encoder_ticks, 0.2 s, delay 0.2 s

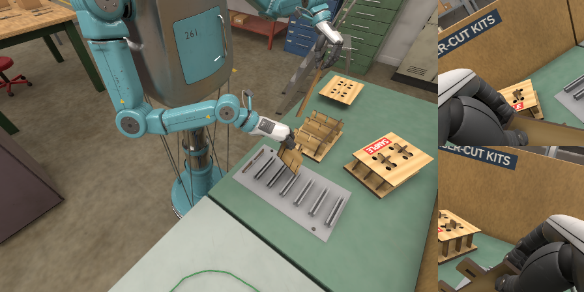R joints 11 13 -36 105 1 -46 51, 473 -19 1090, 27 49 -83, 95 -3 30, 0, tips 15 39 124, 21 54 125, 4 55 126. L joints 6 55 -4 127 53 -67 35, 419 281 1205, 8 -29 -95, -99 7 -11, 0, tips 15 -38 124, 20 -54 125, 5 -52 124. Torso joints 552. Base. Camera 622 -494 1587, -45 49 -74, 75 66 -2
2177,2195,1641,3241,2055,1523,2634,0,15,39,124,21,54,125,4,55,126,2118,2675,2005,3495,2649,1282,2451,0,15,-38,124,20,-54,125,5,-52,124,552,0,0,2048

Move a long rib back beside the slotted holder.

2197,2200,1648,3226,2097,1510,2635,0,16,60,115,20,40,119,5,48,122,2118,2675,2005,3495,2649,1282,2451,0,16,-57,117,20,-42,120,4,-45,121,552,0,0,2048
